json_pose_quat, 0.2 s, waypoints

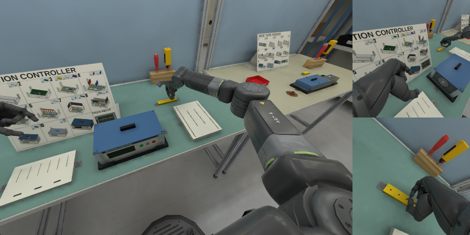R 711 -253 32, 5 0 -100, 100 1 5, 0, tips 18 35 106, 19 54 108, 6 44 66, -10 42 59, -22 41 54. L 546 314 174, -22 -60 -77, -94 33 0, 30, tips 15 -15 124, 15 -78 126, 6 -44 74, -10 -40 66, -22 -38 59. Base. Camera 101 -31 501, 65 -29 -70, -38 -92 2
{"right": {"position": [0.711, -0.253, 0.032], "rotation": [0.019, 0.704, 0.710, 0.017], "gripper": 0.000, "thumb": [0.018, 0.035, 0.106], "index": [0.019, 0.054, 0.108], "middle": [0.006, 0.044, 0.066], "ring": [-0.010, 0.042, 0.059], "little": [-0.022, 0.041, 0.054]}, "left": {"position": [0.546, 0.314, 0.174], "rotation": [0.280, 0.542, -0.767, 0.196], "gripper": 0.030, "thumb": [0.015, -0.015, 0.124], "index": [0.015, -0.078, 0.126], "middle": [0.006, -0.044, 0.074], "ring": [-0.010, -0.040, 0.066], "little": [-0.022, -0.038, 0.059]}, "base": [0.000, 0.000, 0.000]}

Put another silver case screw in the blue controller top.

{"right": {"position": [0.697, -0.241, 0.057], "rotation": [0.020, 0.704, 0.710, 0.018], "thumb": [0.018, 0.038, 0.105], "index": [0.020, 0.051, 0.106], "middle": [0.006, 0.045, 0.066], "ring": [-0.010, 0.041, 0.060], "little": [-0.021, 0.041, 0.054]}, "left": {"position": [0.546, 0.314, 0.175], "middle": [0.006, -0.044, 0.073], "little": [-0.021, -0.039, 0.059]}}
